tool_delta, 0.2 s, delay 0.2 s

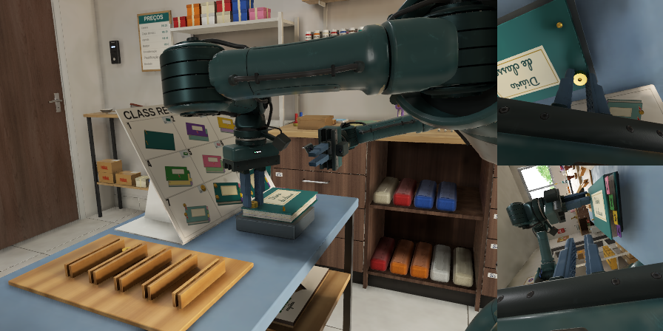R 157 206 991, -58 12 -81, 7 99 10, 14. L 1 255 817, 1 100 0, -86 1 -52, 19. Base. Camera 322, -1 22 98, 100 3 0

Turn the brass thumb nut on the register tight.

R500500500 L501503500499500456515 B500500500
